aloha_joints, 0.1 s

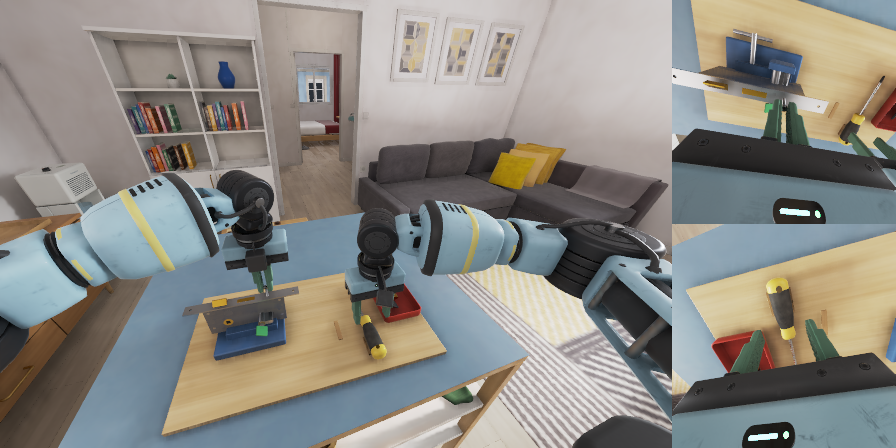R joints 114 43 -91 105 91 -90 65, 484 -201 85, -5 -1 -100, 5 100 -1, 58. L joints 121 7 -88 68 -87 94 -122, 571 13 155, 1 0 -100, -6 -100 0, 8. Torso joints 416. Base. Camera 195 -27 507, 82 -26 -51, -30 -95 0
[2.109, 0.130, -1.543, 1.192, -1.517, 1.637, -2.133, 0.07, 1.990, 0.751, -1.582, 1.834, 1.584, -1.578, 1.131, 0.53, 0.416, 0.000, 0.000, 0.000]

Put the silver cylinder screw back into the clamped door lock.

[2.100, 0.131, -1.547, 1.195, -1.523, 1.629, -2.132, 0.00, 1.990, 0.751, -1.582, 1.834, 1.584, -1.578, 1.131, 0.53, 0.416, 0.000, 0.000, 0.000]
